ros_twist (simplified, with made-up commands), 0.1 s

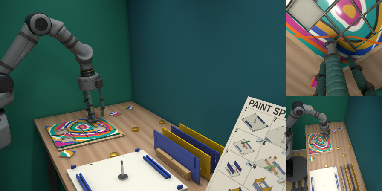R 545 176 41, 9 0 -100, -100 -1 -9, 57. Base. Camera 138 -1195 522, 42 87 -27, 89 -45 -5

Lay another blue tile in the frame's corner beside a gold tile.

twist: {linear: {x: 0.001, y: 0.003, z: -0.023}, angular: {x: 0.00, y: 0.00, z: 0.00}}
gripper: {position: 0.055}
cmd_vel: {linear: {x: 0.000, y: 0.000}, angular: {z: 0.00}}
